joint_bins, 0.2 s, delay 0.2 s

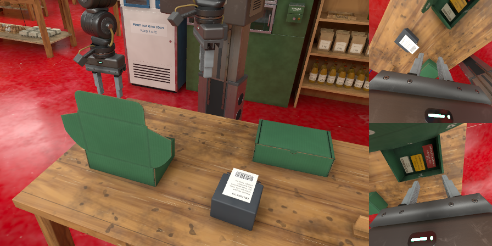R joints 100 9 -118 96 -63 7 -18, 510 -90 251, 0 0 -100, 25 -97 0, 57. L joints 119 30 -117 125 -66 13 -44, 440 208 375, 0 0 -100, -72 -69 0, 35. Torso joints 905. Base. Camera 1038 535 665, -69 -45 -56, -55 83 1

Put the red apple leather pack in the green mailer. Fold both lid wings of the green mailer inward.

133 126 116 111 137 141 52 82 113 116 123 99 133 124 86 80 128 128 128 128
